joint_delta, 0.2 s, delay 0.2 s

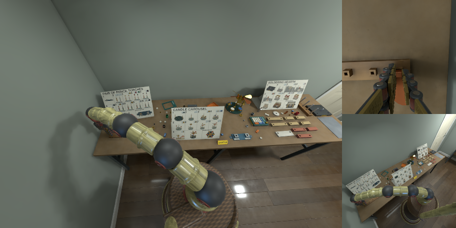R joints -36 62 15 42 0 61 -125, 682 483 52, -1 0 -100, 33 95 -1, 12. Torso joints 273. Base. Camera 50 171 936, 57 -23 -79, -36 -93 1

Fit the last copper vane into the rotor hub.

R496493504506490493509497 B500500500
